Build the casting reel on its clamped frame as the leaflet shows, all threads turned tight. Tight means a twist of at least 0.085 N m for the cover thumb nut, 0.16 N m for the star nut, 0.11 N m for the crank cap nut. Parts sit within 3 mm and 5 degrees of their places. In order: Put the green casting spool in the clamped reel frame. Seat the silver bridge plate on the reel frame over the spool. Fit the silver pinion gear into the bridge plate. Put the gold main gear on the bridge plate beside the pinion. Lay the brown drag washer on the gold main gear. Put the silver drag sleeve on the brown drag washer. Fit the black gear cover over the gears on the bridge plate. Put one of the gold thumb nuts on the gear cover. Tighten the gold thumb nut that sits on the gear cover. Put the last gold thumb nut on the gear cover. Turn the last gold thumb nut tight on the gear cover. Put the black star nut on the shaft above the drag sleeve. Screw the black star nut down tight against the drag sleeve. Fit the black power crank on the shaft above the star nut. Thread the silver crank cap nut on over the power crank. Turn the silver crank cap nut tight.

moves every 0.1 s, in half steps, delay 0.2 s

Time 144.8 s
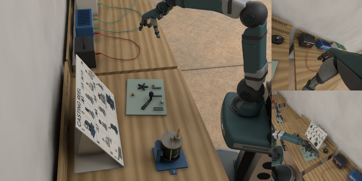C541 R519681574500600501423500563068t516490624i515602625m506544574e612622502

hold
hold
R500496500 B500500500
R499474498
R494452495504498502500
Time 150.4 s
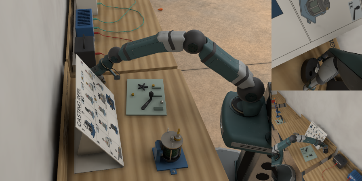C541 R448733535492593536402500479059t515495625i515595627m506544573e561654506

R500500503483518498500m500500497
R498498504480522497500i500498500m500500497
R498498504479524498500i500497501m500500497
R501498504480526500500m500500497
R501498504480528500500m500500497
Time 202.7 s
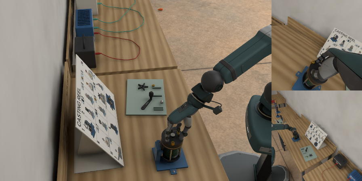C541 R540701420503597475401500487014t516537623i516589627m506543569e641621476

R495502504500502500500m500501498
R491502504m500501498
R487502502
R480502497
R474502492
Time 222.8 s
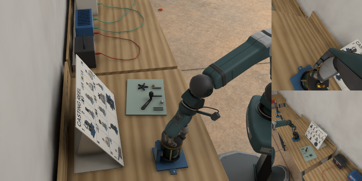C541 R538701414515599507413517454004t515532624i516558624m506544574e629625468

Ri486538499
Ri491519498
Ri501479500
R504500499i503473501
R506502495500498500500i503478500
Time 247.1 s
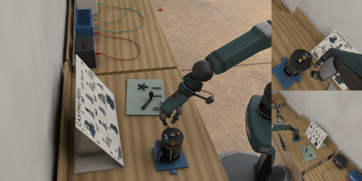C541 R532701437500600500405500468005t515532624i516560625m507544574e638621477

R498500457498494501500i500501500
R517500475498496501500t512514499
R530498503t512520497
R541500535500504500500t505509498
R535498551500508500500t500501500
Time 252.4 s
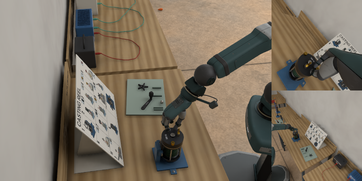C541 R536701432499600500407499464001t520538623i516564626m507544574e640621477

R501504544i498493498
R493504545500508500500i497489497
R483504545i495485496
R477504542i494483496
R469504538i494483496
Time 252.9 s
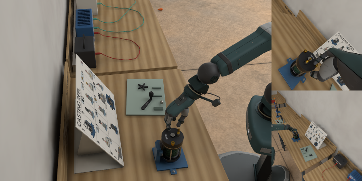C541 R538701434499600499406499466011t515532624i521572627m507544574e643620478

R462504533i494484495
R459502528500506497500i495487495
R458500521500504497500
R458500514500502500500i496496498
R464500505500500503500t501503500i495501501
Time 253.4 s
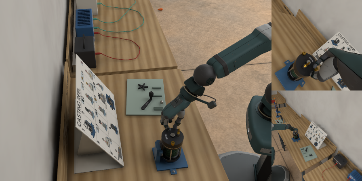C541 R534701432500600500406500466005t514530624i518556624m507544574e638621476

R476500485500496503500t498506499i495504501
R483502470501494502500t498511498i497508502
R488502474t502518498i499507502
Rt506524497i499506502
Rt508529496
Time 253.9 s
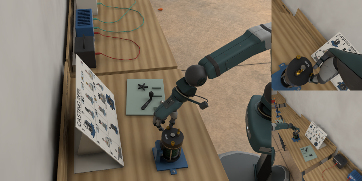C541 R527701431501600500406501465019t510516626i516556624m507544574e632623474

Rt505529494
Rt501509497
R501498502t499497501
R500498503t498490503
Rt498491502
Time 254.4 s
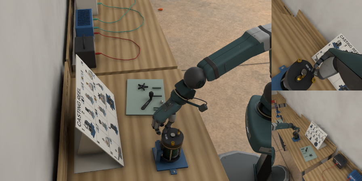C541 R527701428501600500407500464000t517543621i515562626m507544574e631624473

Rt499494501
hold
hold
R504500495500498500500
R508500491
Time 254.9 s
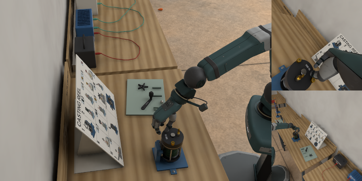C541 R526701428500600500407500464005t515532624i515562626m507544574e631624473

R512500493500498500500
R517500500
R522498509
R526498515
R528500521500502500500i501494498
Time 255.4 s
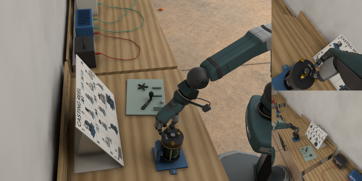C541 R529701427500600500407500463007t515532624i515565626m507544574e633623474

R529500529500504500500i502489497
R528500531502504499500i503483496
R525500531502504499500i503479496
R515502531500506497500i501487497
R513502535500506497500i501482496
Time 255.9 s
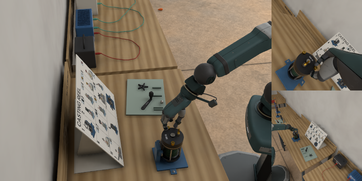C541 R536701434499600500406499465011t515532624i515571627m507544574e640621477

R507502537502506499500i501477495
R500500527i503473495
R489498508500502500500i501495499
R480502500i499506502
R478500494i498509503
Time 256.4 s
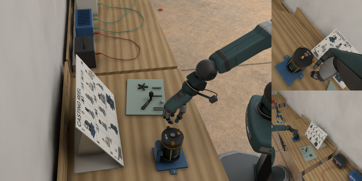C541 R537701440500600500405500469001t515532624i517552623m507544574e643620479

R477498489500500497500
R489500496503500490500
R502500503505500484500
R506498501507500482500i500501500
R501498494507498482500
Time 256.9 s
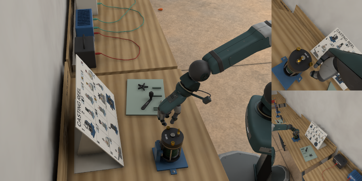C541 R533701439505600501405505469005t515532624i515561626m507544574e637622477

R502500486504496489500
R506500481502496496500
R507500480500496500500
R507500480500496500500
R509500478
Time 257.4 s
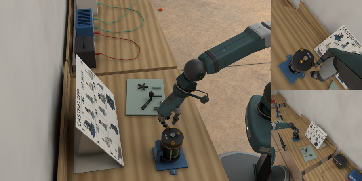C541 R534701437515599505407516467007t515532624i515564626m507544574e633623475

R511500477500496500500i501496499
R512502479i501494498
R514502485i502490498
R516502488i502487497
R519502489i502485497
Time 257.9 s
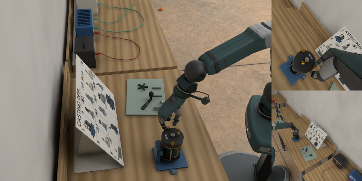C541 R534701435515599506407516466010t515532624i514570627m507544574e633623475

R518502491i503482496
R518502491i503479496
R518502491i504476495
R520504490i504474494
R517504490i505471492
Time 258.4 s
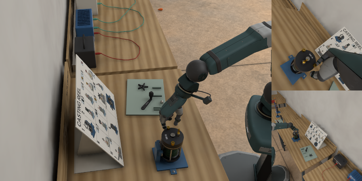C541 R535700435514599505407515465012t515532624i513574627m507544574e635622475

Ri505468491
Ri506466490
Ri506465489
Ri506463488
Ri507461487
R520502490i506460485
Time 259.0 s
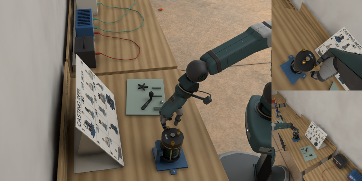C541 R535701435514599505407515466012t515532624i514574627m507544574e635622475

R520502493500500497500i504459484
R516500508500502497500i508460484
R511500512500502497500i507460483
R507500510500502497500i507465484
R492500509i498511506
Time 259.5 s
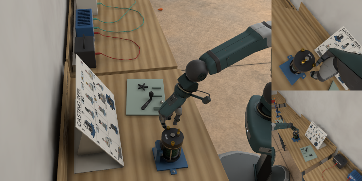C541 R535701437514599505407515467008t515532624i515566626m507544574e635622476

R484504509500502500500i496521510
R490500503500502500500i496523509
R495500496i498514504
R498500494
R501500492500498500500
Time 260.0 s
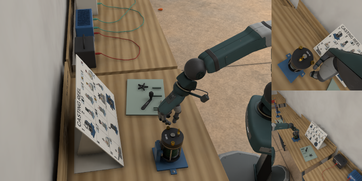C541 R534701439515599505406516469003t515531624i516556624m507544574e634623476

R506500488500496500500
R508500487500496500500
R509500486
R512500483500496500500i500499500
R514500482
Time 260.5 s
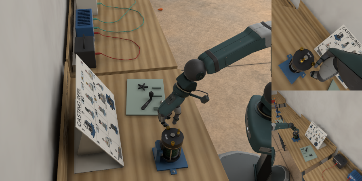C541 R534701437515599505407516467007t515532624i515563625m507544574e633623475

R516502478500496500500i501496500
R518502477i501494499
R518502477500496500500i501492498
Ri502489498
Ri502487497
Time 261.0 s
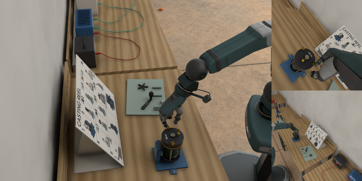C541 R536700437515599505407516467009t515532624i514569627m507544574e635622476

Ri503486497
Ri503484496
Ri503483496
Ri503482496
R517502475i503482495
R519502476i503481495
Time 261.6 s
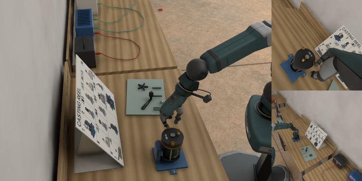C541 R536701437514599505407515467009t515532624i514568626m507544574e635622476

R522502476i503484495
R521504477i503483495
R519504476
Ri504481494
hold
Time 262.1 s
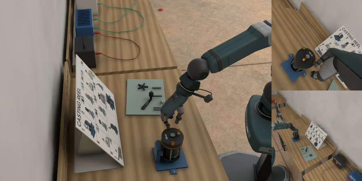C541 R537700437514599505407515467008t515532624i515565626m507544574e636622476

Ri504479493
hold
R519504476i504478492
R522504476
R525504477i504477492
Ri501494498
Ri498512505
R500500500i497516506
hold
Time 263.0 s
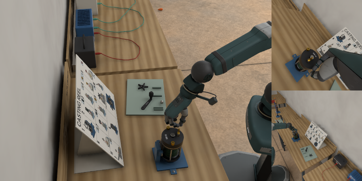C541 R540701434514599506408515465000t515532624i518545619m507544574e637622476

Ri499506501
hold
hold
R500500497i500503501
R501500494
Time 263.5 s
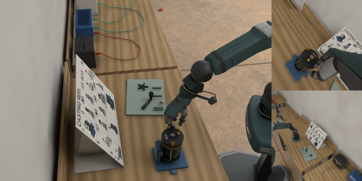C541 R540701435515599506408516465005t515532624i516560625m507544574e637622476

R502498489500498500500i499503501
R501498484500496500500
R494498482
R489500486500498500500i500499500
R486502491
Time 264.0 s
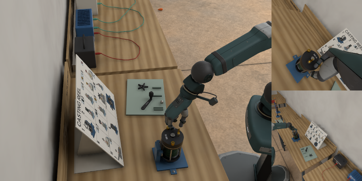C541 R540700433515599506408516463007t515532624i515563626m507544574e637622476

R489502498
R492502503500502500500
R496502511
R495502516500504500500
R494502519500504500500
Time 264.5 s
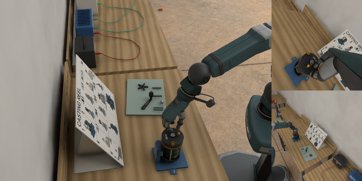C541 R537700431515599506408516463006t515532624i515561626m507544574e634623474

R491502522500504500500
R491502524500506500500
R490502527i498502500
R487502527i498503500
R485502526i497503500
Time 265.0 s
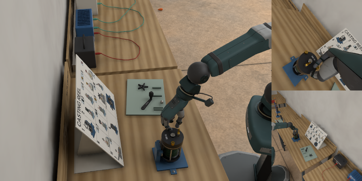C541 R536701432514599505408515465005t515532624i518560625m507544574e634623475

R483500525i496505500
R483500525i495506501
R482500526i495508501
Ri494509502
R485498526i493511502
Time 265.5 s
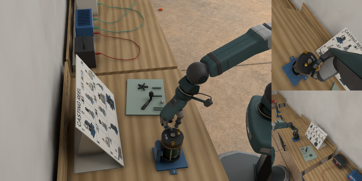C541 R536701432515599506408516465004t515532624i519557624m507544574e633623474

R485498526i493512502
Ri492513502
Ri492514502
Ri491516502
R481498529i490517502
R479498528500506500500i490518502
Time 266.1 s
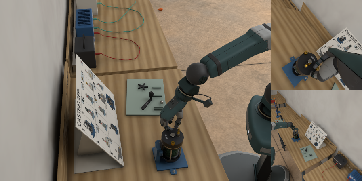C541 R536701432515599506408516465003t515532624i517556624m507544574e633623474

Ri490519503
R480496530498506501500i489521503
Ri489523503
Ri488524502
Ri488525502
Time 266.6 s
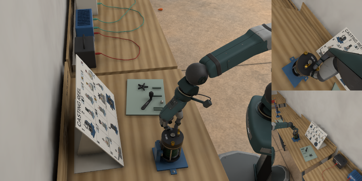C541 R535701432516599505407516466003t515532624i516555624m507544574e632623474

Ri488526502
Ri487528502
R479498528i487529502
R476498528i487530501
Ri487531501
R476498528i486532500
R476498528i486534500
Ri486535500
Ri485537500
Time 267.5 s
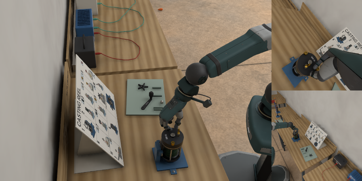C541 R535701432516599505407517466003t515532624i516555624m507544574e632623474

Ri485538500
Ri485539500
R475498526
R475498523
R474498522i485539499
hold
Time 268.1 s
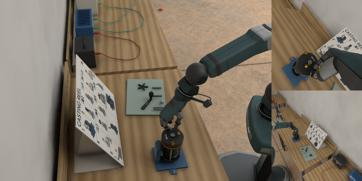C541 R535701432516599505407516466004t515532624i516557624m507544574e632623474

hold
R477500522500502503500
hold
hold
R483500518500502500500
R490500513500500500500
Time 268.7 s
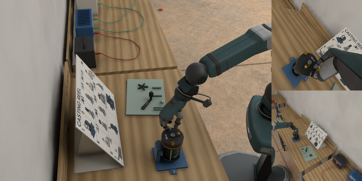C541 R535701432515599505407516466004t515532624i516558624m507544574e632623474

R493500508
R494500502500498503500
R505508496500498503500i489513497
R508496491498498504500i501479501
R503482498498500504500i504469501
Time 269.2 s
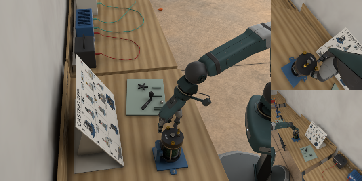C541 R535701432515599505408516465023t515532624i511595625m507544574e632623474

R497476502498500504500i504468499
R492478509497502510500
R486482515495504514500i501493499
R485488516494504515500i500499500
R484492515495504514500i500501500
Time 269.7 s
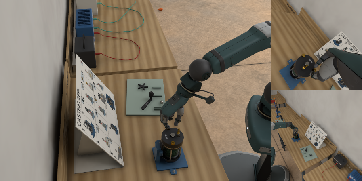C541 R534696432508600503407509465006t515532624i515561626m507543574e636622475

R490494510497502510500
hold
hold
hold
hold
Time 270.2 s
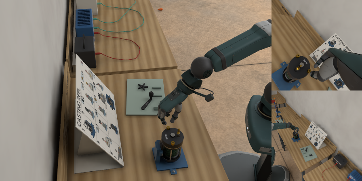C541 R532695434500600500406500466006t515532624i516562625m507544574e638621477

hold
R499500498
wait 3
Rt500499500i500503500
Rt500490502i499513502
Rt500474502i499529502
Rt500463500i499536499
Rt501469497i501529496
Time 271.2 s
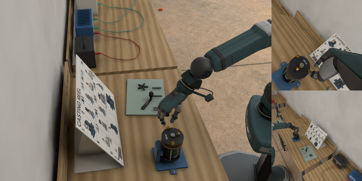C541 R531695434500600500406500466010t515530625i515566626m507544574e638621477

Rt500479496i501516496
hold
hold
hold
R500476503t500508501i500496500
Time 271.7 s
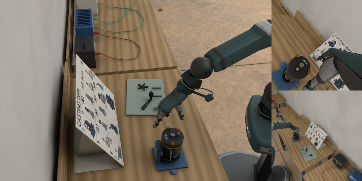C541 R531695434500600500406500466068t515490624i515601625m507544574e638621477

R499454508498502504500t500516500i500489500
R498454531495506514500t500516498
R495466554491512524500t500512493i500494498
R493480568490514530500t501512486i500492488
R489490573491516532500t501510485i501488482
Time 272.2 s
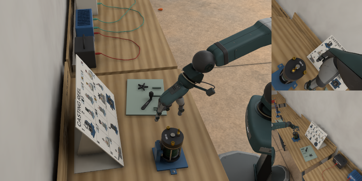C541 R531688437495600498405495469050t515502623i515591626m507544574e642621478

R487498580494516532500t501511489i501490484
R487502587495518531500t500510495i501491492
R486506595497520530500t500503499i500498498
R483510602497522527500t500507498i501493498m500500498
R480514604500522520500t500502500i500496500m499500500
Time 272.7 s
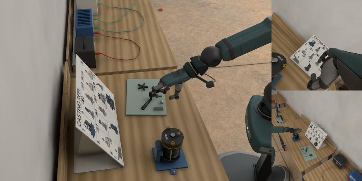C541 R527685456466594493407466484025t517520607i516576608m507544574e654619483

R480518607500522513500m500500501
R478522608501524504500i500499501m500500501
R477526607500522497500t500502499i500496499
R476530605500522490500t501508497i502491497m500500497
R476534605500520483500t501500500i500501500m499500500
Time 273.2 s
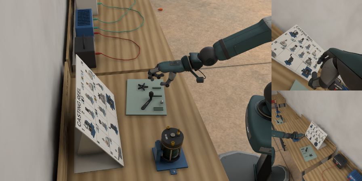C541 R521688483451587501413451503018t516524607i517570607m506544574e652619483

R476536602498520477500t500498501m500500501
R475542601496518471500i499505502
R477548594493516468500
R478552588493516468500t500499500
R481562581492514469500
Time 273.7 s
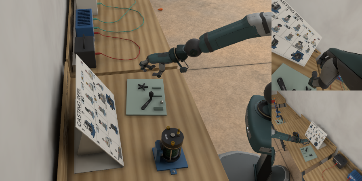C541 R515698510468594507408467521017t517525606i517570607m506543574e638621487

R482572573492512469500
R487580557494508475500
R493582540495506484500
R497570522
R499552508
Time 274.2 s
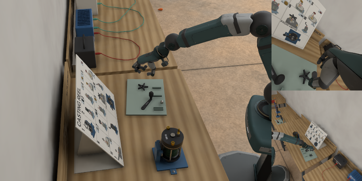C541 R511716529496600501406496533018t517524606i517570608m506544574e618629496

R501526502500500500500
R501508502
hold
hold
hold
